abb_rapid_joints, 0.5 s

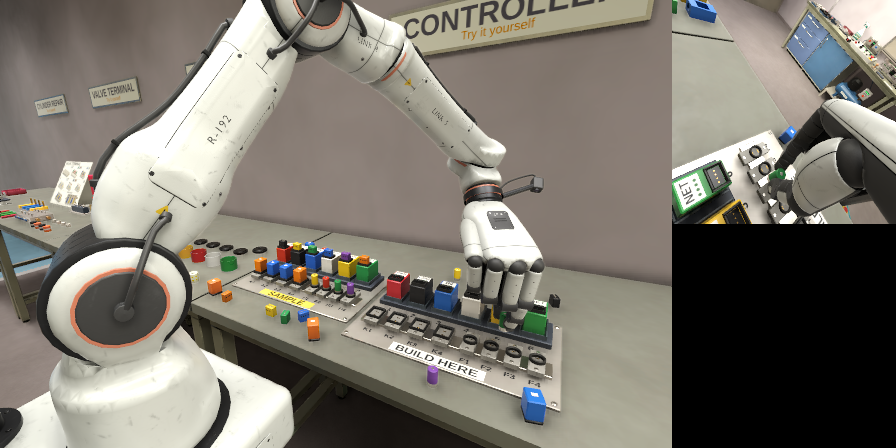R joints 25 33 91 -60 98 107, 487 -329 833, -1 0 -100, -87 -49 0, 3, tips 21 48 176, 23 80 178, 9 64 89, -14 60 80, -31 60 72. Torso joints 421. Base. Camera -85 -353 1150, 82 51 -28, 52 -85 -4
MoveAbsJ [24.7,32.6,91.0,-59.5,98.3,107.1], vmax, fine, tool0;
g_MoveTo 2.5;
Set_thumb [21.2,48.3,176.5];
Set_index [23.2,79.9,178.1];
Set_middle [9.4,64.4,88.7];
Set_ring [-14.0,60.3,80.0];
Set_little [-31.3,59.6,72.0];
Set_torso [421.4];
Set_base [0.0,0.0,0.0];

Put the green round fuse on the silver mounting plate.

MoveAbsJ [27.3,33.7,92.5,-59.3,95.1,109.4], vmax, fine, tool0;
g_MoveTo 0.0;
Set_thumb [24.2,65.3,171.5];
Set_index [25.6,64.6,172.4];
Set_middle [9.4,64.4,88.5];
Set_ring [-15.0,61.3,79.0];
Set_little [-30.8,59.6,71.9];
Set_base [-0.1,0.0,0.0];
